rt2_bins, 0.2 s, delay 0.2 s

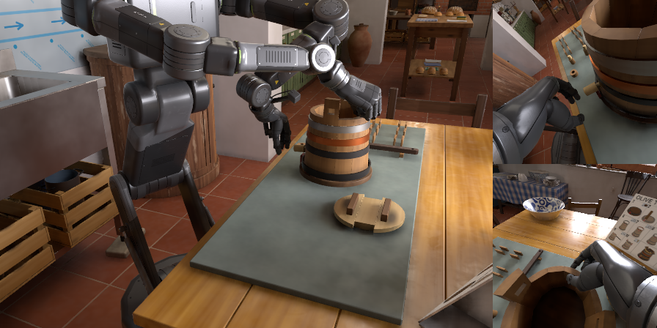R 484 299 988, -18 48 -86, 90 43 4, 4, tips 15 32 125, 16 60 125, 7 43 74, -10 40 66, -21 39 59. L 281 190 867, 13 6 -99, 45 -89 0, 31, tips 15 -24 125, 24 -70 126, 6 -69 126, -10 -40 66, -21 -40 59. Base. Camera 1081 -592 1315, -71 57 -41, 64 77 -2

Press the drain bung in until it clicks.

0 128 128 128 128 128 128 255 130 147 118 132 110 117 128 128 126 128 128 126 129 128 126 128 128 128 128 128 128 176 128 128 128 128 128 128 128 128 128 128 128 128 128 128 128 128 128 128
